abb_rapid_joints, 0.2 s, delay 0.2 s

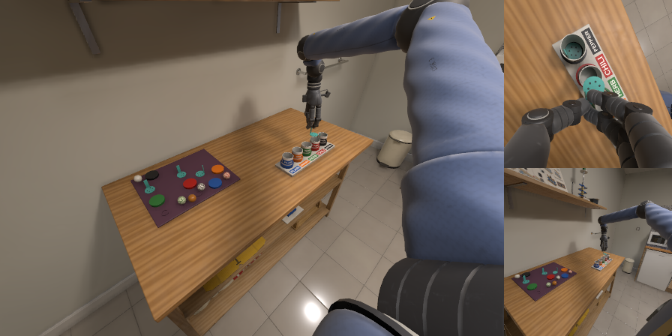R joints 121 43 -146 63 -78 34 -64, 836 -687 153, -12 -4 -99, -95 28 11, 0, tips 0 -8 176, 15 7 178, -15 4 177. Torso joints 621. Base. Head -24 40. Camera 135 -43 626, 70 -31 -65, -41 -91 0
MoveAbsJ [121.2,43.1,-146.5,62.8,-78.3,33.6,-64.1], vmax, fine, tool0;
g_MoveTo 0.0;
Set_thumb [0.0,-7.9,176.0];
Set_index [15.2,7.1,177.6];
Set_middle [-15.2,3.8,177.3];
Set_torso [621.3];
Set_base [0.0,0.0,0.0];
Set_head [-24.2,39.8];

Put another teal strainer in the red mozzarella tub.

MoveAbsJ [120.3,43.6,-146.9,61.6,-77.8,33.2,-65.4], vmax, fine, tool0;
Set_thumb [0.0,-0.7,172.8];
Set_index [15.2,-0.4,174.6];
Set_middle [-15.2,-1.2,175.2];
